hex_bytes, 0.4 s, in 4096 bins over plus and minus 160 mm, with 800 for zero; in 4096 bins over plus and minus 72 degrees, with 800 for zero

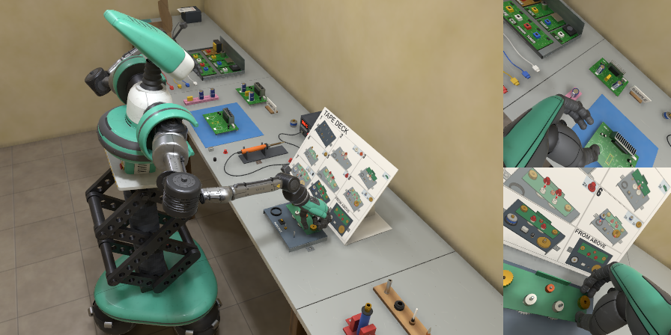R 216 1047 1099, -2 100 -1, 99 2 13, 29, tips 14 25 124, 24 68 126, 6 69 125, -10 40 65, -22 40 57. L -229 897 1925, 60 61 -53, -21 -51 -83, 32, tips 15 -24 124, 24 -70 125, 6 -70 125, -10 -40 66, -21 -39 60. Base. Camera 1096, 1 60 80, 100 -2 0

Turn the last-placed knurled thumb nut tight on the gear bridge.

8008078157FD80043FB47800800800800800800800800800800800800800800800800800800800800800ABE800800800800800800800800800800800800800800800800800800
